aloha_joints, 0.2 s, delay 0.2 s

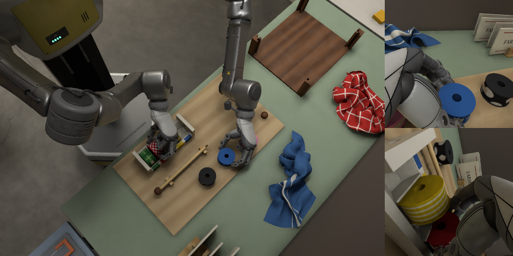R joints 100 14 -117 113 62 -98 113, 548 -31 64, 3 -65 -76, 100 -1 5, 54, tips 12 13 134, 26 84 135, 7 83 135, -11 47 60. L joints 64 53 -94 87 38 -3 101, 730 133 32, -7 -68 -73, -100 10 0, 56, tips 12 -12 134, 25 -85 135, 7 -84 136, -11 -44 71. Torso joints 754. Base. Camera 849 -164 1093, -25 24 -94, 69 72 0
[1.116, 0.932, -1.640, 1.525, 0.663, -0.057, 1.762, 0.54, 0.012, -0.012, 0.134, 0.025, -0.085, 0.135, 0.007, -0.084, 0.136, -0.011, -0.044, 0.071, 1.740, 0.243, -2.046, 1.971, 1.083, -1.718, 1.981, 0.52, 0.012, 0.013, 0.134, 0.026, 0.084, 0.135, 0.007, 0.083, 0.135, -0.011, 0.047, 0.060, 0.754, 0.000, 0.000, 0.000]

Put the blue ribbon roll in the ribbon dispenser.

[1.116, 0.932, -1.641, 1.525, 0.664, -0.056, 1.762, 0.38, 0.013, -0.025, 0.132, 0.025, -0.079, 0.134, 0.007, -0.078, 0.134, -0.011, -0.044, 0.068, 1.732, 0.239, -2.052, 1.965, 1.074, -1.716, 1.984, 0.38, 0.013, 0.029, 0.132, 0.025, 0.077, 0.135, 0.007, 0.075, 0.134, -0.011, 0.047, 0.060, 0.754, 0.000, 0.000, 0.000]
